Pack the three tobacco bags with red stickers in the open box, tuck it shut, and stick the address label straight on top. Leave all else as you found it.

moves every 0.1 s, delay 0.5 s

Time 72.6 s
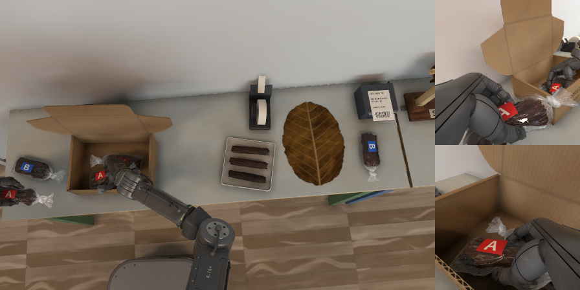C575 R405799304452586480476510597027t512518605i518559606m503555606r490550602l478552592e494741250 L349769285555583503476519405030t514488605i518443606m503447606r489451603l476451592e301695204

Rt501510498
hold
Rt501512498i500493499m500497499
Rt501514497i500492498m500496498
hold
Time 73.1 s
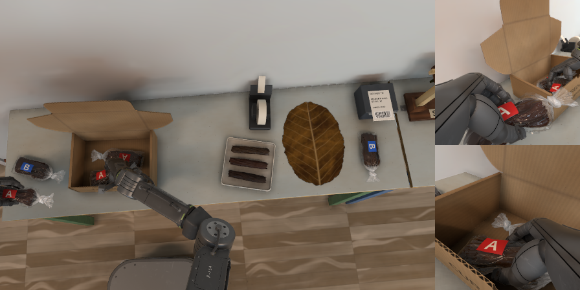C575 R405799304452585479476510597027t512518605i518560606m503556606r490551602l477552592e494741250 L349769285555583503476519405030t514488605i518443606m503447606r489451603l476451592e301695204

Rt501512498
Ri499493499
hold
hold
Rt501509498i500494499m501498499
Rt500507498
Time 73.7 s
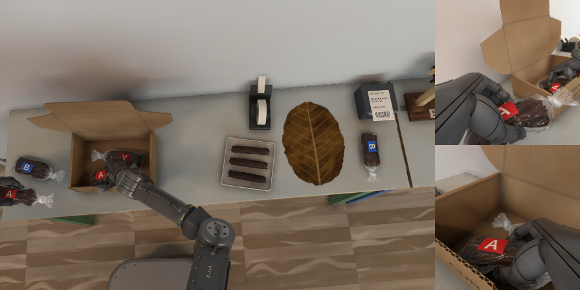C575 R405799304452585479476510597023t513521604i518559605m503555605r490551602l477552592e494741250 L349769285555583503476519405030t513488605i518443606m503447606r489451603l476451592e301695204

Rt500506499i500495499
Rt500506499m500498499
Rt501509498i500494499
Rt501511498i500493499m500497499
Rt501513498
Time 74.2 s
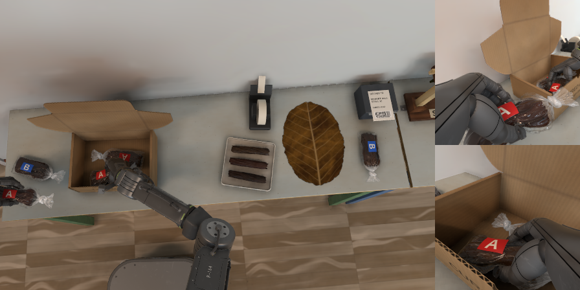C575 R405799304452585479476510597025t512520605i518560606m504556605r490551602l477552592e494741250 L349769285555583503476519405030t514488605i518443606m503447606r489451603l476451592e301695204

Rt501513497i500492498m500496499
hold
Rt501510498i500493499m500497499
Rt501508498i499494499
hold
Rt500508499
Ri500494499m500498499l500501500
Rt500500501i500502501m500506501r500508502l499509501
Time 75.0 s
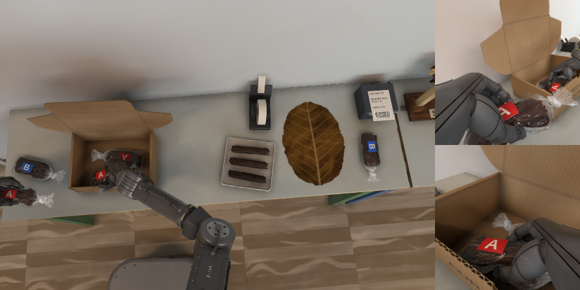C575 R405799304452585479476510597024t513521604i518560606m504556606r490551602l477552592e494741250 L349769285555583503476519405030t514488605i518443606m503447606r489451603l476451592e301695204

R501500500t500484501i500514501m500520501r500524502l498520500
R500499501t501475499i500524499m500526500r500528500l499527497
R500497502t501477497i500520498m500521499r501523499l501524493
R500494502i500513498m500514498r500517497l501513495
R500490502501499500500m500506499r500509498l501506497
R501479502504496499500t500495499
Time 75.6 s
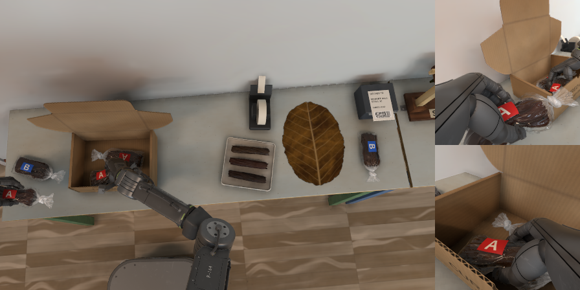C575 R405799304452585479476510597034t512516606i517564607m503561607r489557604l476558593e494741250 L349769285555583503476519405030t514488605i518443606m503447606r489451603l476451592e301695204

R501467503507491498500t500496499r500501500
R503456504510486497500l500502499
R504451505512483496500t501500500 L502499499
R506450505514482495500e519471518 L508499501502498499500
R508452505515482495500t500502501e519470517 L516499504503497499500
